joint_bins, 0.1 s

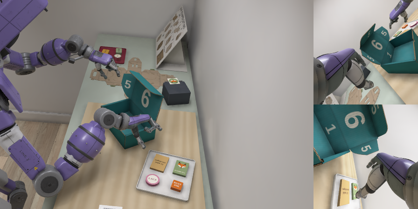R joints 47 26 -13 113 6 -66 -10, 611 -249 139, 52 -40 -76, 84 42 35, 59, tips 15 -4 124, 15 97 125, 6 43 74, -10 40 66. L joints 55 41 -18 113 53 -60 -10, 577 169 179, 45 -13 -89, -67 61 -42, 37, tips 15 -11 124, 15 -83 125, 6 -43 74, -10 -40 66. Torso joints 445. Base. Camera 129 -1167 1038, 38 72 -58, 91 -40 10

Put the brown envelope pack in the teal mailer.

130 122 131 125 121 122 136 157 128 128 128 128 128 128 128 128 128 128 128 128 127 129 132 125 134 126 134 99 128 128 128 128 128 128 128 128 128 128 128 128 128 128 128 128
